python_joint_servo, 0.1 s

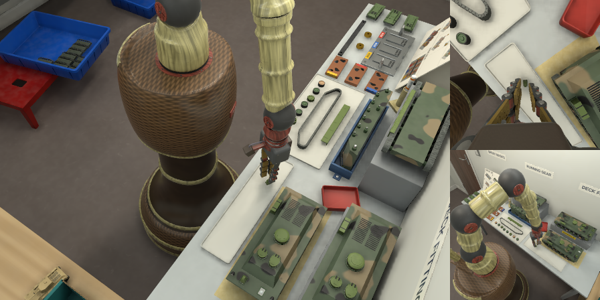R joints 30 16 46 105 1 13 -74, 392 -209 52, 0 0 -100, 68 -73 0, 18. Torso joints 309. Base. Camera 485 -887 1089, -20 56 -80, 94 33 0
arm.servo_j([0.527, 0.275, 0.804, 1.829, 0.011, 0.228, -1.292])
arm.gripper.move(0.018)
torso.move(0.309)
base.move(0.000, 0.000, 0.000)

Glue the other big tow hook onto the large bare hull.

arm.servo_j([0.530, 0.288, 0.809, 1.820, 0.012, 0.222, -1.287])
